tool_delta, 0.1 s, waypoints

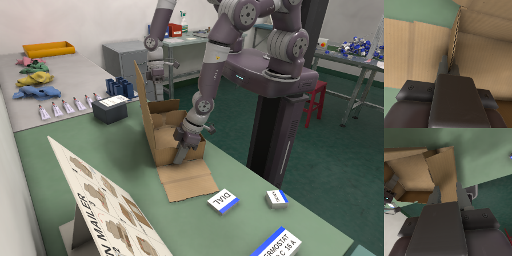R -133 423 965, 9 96 -27, -29 28 91, 39. L -39 525 670, -36 92 -12, -31 0 95, 6. Base. Camera 545, 1 51 86, 100 -2 0

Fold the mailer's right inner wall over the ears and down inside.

R502477501483500500512 L495499508501501500498 B500500500
